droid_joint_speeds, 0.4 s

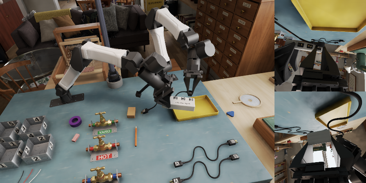R joints 57 45 54 35 84 -5, 379 212 898, 30 66 -68, -90 43 1, 56. L joints -19 -20 129 36 60 -34, 350 334 897, 63 -31 -72, 42 91 -3, 17. Camera 906 -16 1432, -76 13 -63, 23 97 -8

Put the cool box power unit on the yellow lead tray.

[0.00, 0.00, 0.00, 0.00, 0.00, 0.00, 0.39, 0.00, 0.05, -0.01, -0.03, -0.03, -0.02, 0.90]
